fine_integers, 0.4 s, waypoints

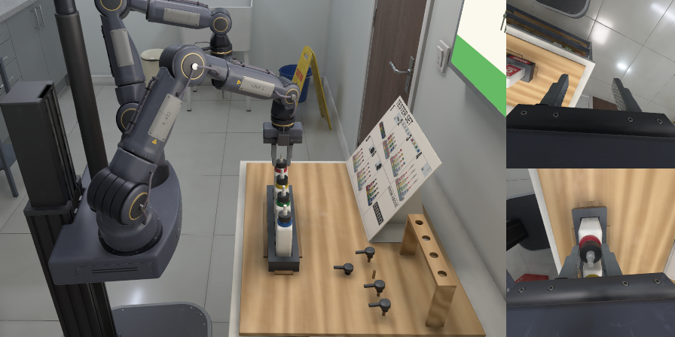R 481 79 167, -1 0 -100, 100 -8 -1, 31. L 320 329 294, 0 0 -100, -23 97 0, 67. Base. Camera 292 -1119 907, 7 84 -53, 100 -9 0
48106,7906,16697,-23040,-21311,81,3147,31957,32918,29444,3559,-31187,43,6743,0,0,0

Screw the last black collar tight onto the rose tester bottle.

48083,7912,16633,-25407,-18482,-82,1894,31964,32904,29439,3559,-31192,32,6743,4,-5,0
